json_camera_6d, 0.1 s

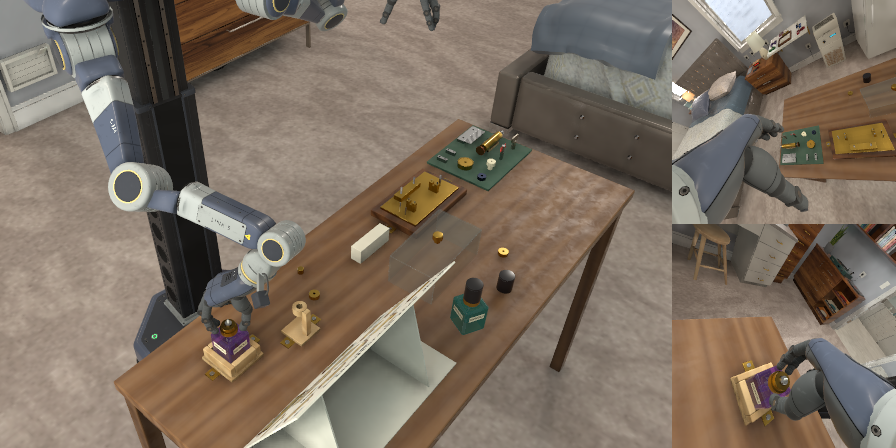R -209 197 1281, 0 76 65, -100 -2 3, 38, tips 15 20 124, 25 73 125, 6 73 125, -10 43 56, -22 42 51. L 172 -483 1570, 0 76 66, -97 -17 19, 96, tips 15 12 123, 21 -106 124, 4 -106 125, -13 -107 122, -28 -104 102. Base. Camera 1091, 0 -75 -66
{"right": {"position": [-0.209, 0.197, 1.281], "rotation": [-0.036, 0.654, -0.756, -0.999, -0.024, 0.027], "gripper": 0.038, "thumb": [0.015, 0.020, 0.124], "index": [0.025, 0.073, 0.125], "middle": [0.006, 0.073, 0.125], "ring": [-0.010, 0.043, 0.056], "little": [-0.022, 0.042, 0.051]}, "left": {"position": [0.172, -0.483, 1.570], "rotation": [-0.258, 0.632, -0.730, -0.966, -0.172, 0.192], "gripper": 0.096, "thumb": [0.015, 0.012, 0.123], "index": [0.021, -0.106, 0.124], "middle": [0.004, -0.106, 0.125], "ring": [-0.013, -0.107, 0.122], "little": [-0.028, -0.104, 0.102]}, "base": [0.000, 0.000, 0.000]}

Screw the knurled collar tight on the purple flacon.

{"right": {"position": [-0.210, 0.197, 1.280], "rotation": [0.240, 0.636, -0.733, -0.971, 0.156, -0.182], "gripper": 0.038, "thumb": [0.015, 0.020, 0.124], "index": [0.024, 0.073, 0.125], "middle": [0.006, 0.073, 0.126], "ring": [-0.010, 0.041, 0.061], "little": [-0.022, 0.040, 0.055]}, "left": {"position": [0.173, -0.483, 1.570], "rotation": [-0.258, 0.633, -0.730, -0.966, -0.172, 0.192], "gripper": 0.096, "thumb": [0.015, 0.012, 0.123], "index": [0.021, -0.106, 0.124], "middle": [0.004, -0.106, 0.125], "ring": [-0.013, -0.107, 0.122], "little": [-0.028, -0.104, 0.102]}, "base": [0.000, 0.000, 0.000]}
